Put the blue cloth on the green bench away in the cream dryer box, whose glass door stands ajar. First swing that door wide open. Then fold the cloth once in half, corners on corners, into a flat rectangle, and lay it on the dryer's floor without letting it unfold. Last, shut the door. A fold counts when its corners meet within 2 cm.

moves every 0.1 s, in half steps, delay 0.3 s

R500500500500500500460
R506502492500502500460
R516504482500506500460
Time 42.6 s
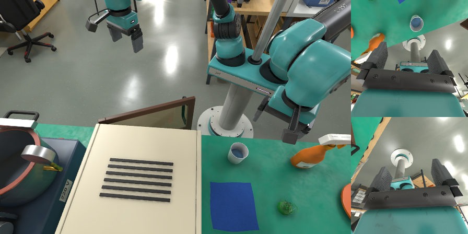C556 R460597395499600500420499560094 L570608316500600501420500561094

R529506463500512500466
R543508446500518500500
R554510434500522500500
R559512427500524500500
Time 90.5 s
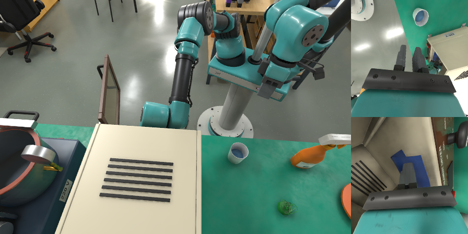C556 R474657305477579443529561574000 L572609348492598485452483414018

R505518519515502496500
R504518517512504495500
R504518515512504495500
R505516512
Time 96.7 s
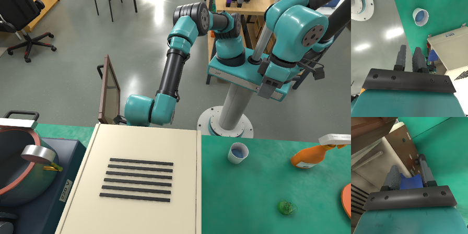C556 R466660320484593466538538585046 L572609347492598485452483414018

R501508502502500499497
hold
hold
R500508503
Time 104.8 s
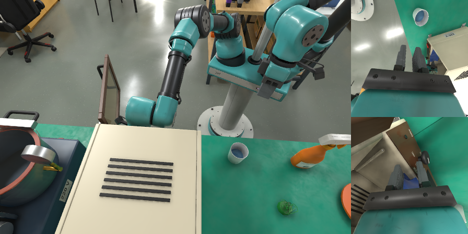C556 R467660318483592466542538582033 L572609347492598485452483414018

R503508503
hold
R501508502502500499497
R501508502502500499496
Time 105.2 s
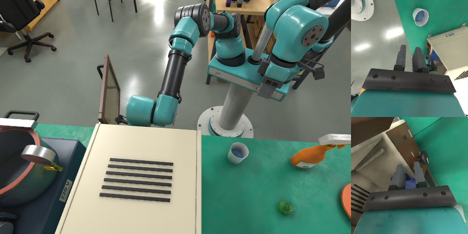C556 R467659318483592466542538582023 L572609347492598485452483414018

R500500500500500500500
hold
R499502498500500500503
hold
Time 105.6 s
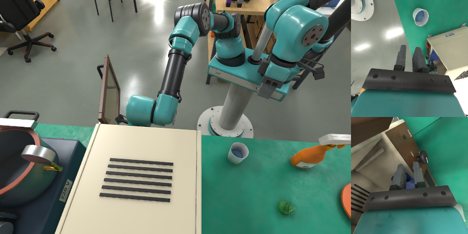C556 R467659319483592466543538582020 L572609347492598485452483414018

hold
R500500500
R500500500501500502490
R501502502
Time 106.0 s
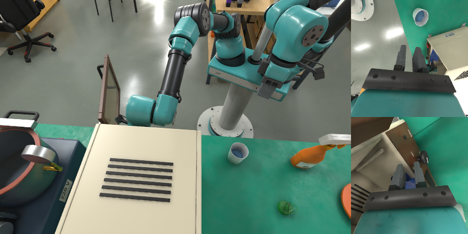C556 R467659318483592466543538582023 L572609347492598485452483414018

R503502503500500500500
R503504500
hold
R502504499
hold
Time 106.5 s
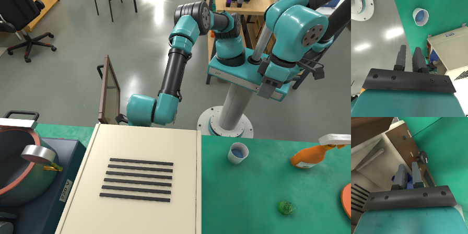C556 R467659319482592466542539582015 L572609348492598485452483414018

hold
R501496502
R501492502
R497492503
R493494504
L500500500
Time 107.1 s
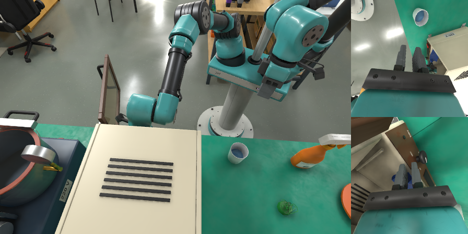C556 R467658319482592466542538582013 L572609347492598485452483414018

hold
R500500500500500500508 L500500500
R494500502
R489498506
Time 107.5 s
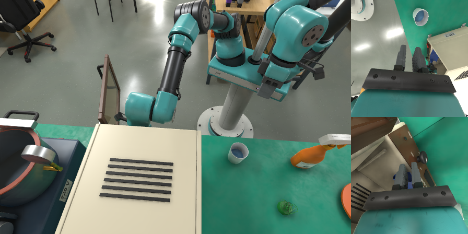C556 R466657320483592466542538582013 L572609347492598485452483414018

R492488509
R498478510
R502474509
R505476506
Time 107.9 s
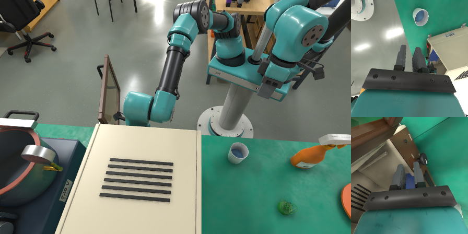C556 R465656321482592466542538582021 L572609347492598485452483414018

R504484505
R501494502
hold
hold
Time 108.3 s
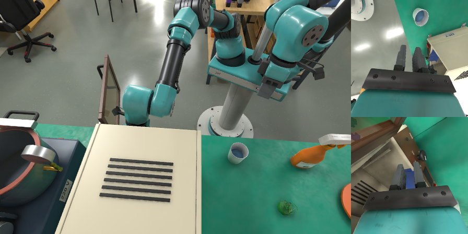C556 R465652323482592466542538582021 L572609347492598485452483414018

R505498493494498502479
R512492483488494505500
R518486472484492508500
R522484464478490511500
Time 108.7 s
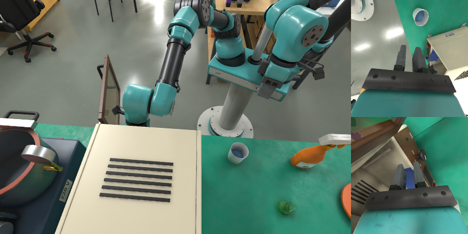C556 R466651322482592464542540582019 L572609347492598485452483414018

R522488458473488512500
R517496457473488512500
R511506460476490509500
R505514465480492507500
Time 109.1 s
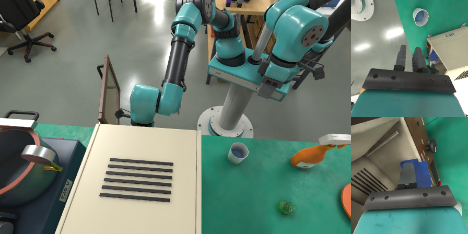C556 R470648314479583449532555577000 L572609347492598485452483414018

R501518473485494504500
R497514481490496503500
R497516487
R498516491
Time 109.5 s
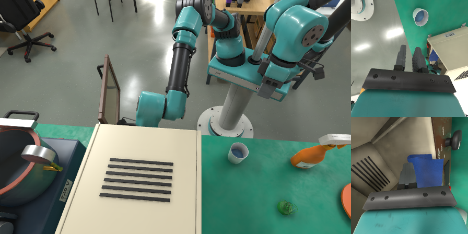C556 R472651307478574436524568570000 L572609347492598485452483414018

R498512491
R497510490
R497510487
R497506487
